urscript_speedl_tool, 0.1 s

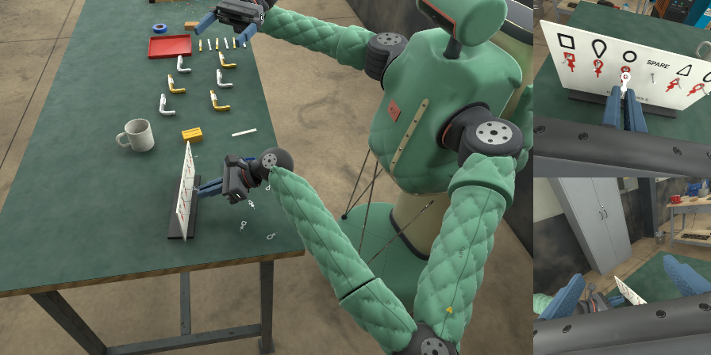R -115 435 872, -51 14 -85, -86 1 51, 110. L -165 746 642, -90 44 -2, -3 0 100, 7. Camera 829, 0 73 68, 100 0 0

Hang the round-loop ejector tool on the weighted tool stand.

speedl(in_tool([0.000, 0.000, 0.000, 0.00, 0.00, 0.00]), a=5) # right
rq_move(0) # right
speedl(in_tool([-0.003, 0.002, 0.034, -0.08, 0.18, 0.04]), a=5) # left
rq_move(255) # left
